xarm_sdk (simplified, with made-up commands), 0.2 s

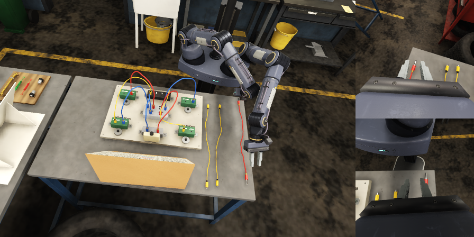R 283 219 95, -56 -19 -80, -31 95 -1, 28. L 745 373 129, 61 32 -73, 46 -89 0, 28. Base. Camera 1311 44 1108, -57 -10 -82, -31 94 10
right.set_servo_cartesian([283.3, 219.2, 94.8, -179.6, -36.4, -162.2])
right.set_gripper_position(219)
left.set_servo_cartesian([745.0, 373.5, 129.0, 180.0, -43.3, 27.6])
left.set_gripper_position(219)
base.move(0.0, 0.0, 0.0)

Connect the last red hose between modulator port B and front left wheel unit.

right.set_servo_cartesian([271.0, 245.3, 63.3, -179.5, -41.9, -164.7])
left.set_servo_cartesian([756.4, 379.3, 90.3, 180.1, -44.7, 26.5])
left.set_gripper_position(224)
base.move(0.0, -0.1, 0.0)
